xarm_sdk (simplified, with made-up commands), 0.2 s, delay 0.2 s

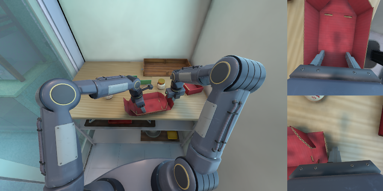R 470 -324 12, 0 -2 -100, -1 -100 2, 0. L 474 -114 17, 0 -25 -97, -100 1 0, 70. Base. Camera 48 -19 607, 65 -15 -74, -23 -97 0
right.set_servo_cartesian([469.9, -324.4, 12.2, 178.7, -0.1, -0.8])
right.set_gripper_position(0)
left.set_servo_cartesian([474.2, -114.1, 16.6, -180.0, -14.3, -90.6])
left.set_gripper_position(543)
base.move(0.0, 0.0, 0.0)

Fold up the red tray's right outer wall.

right.set_servo_cartesian([470.6, -298.7, 11.3, 178.8, -0.1, -0.7])
left.set_servo_cartesian([474.5, -112.6, 6.0, -180.1, -14.0, -90.5])
base.move(-0.1, 0.0, 0.0)
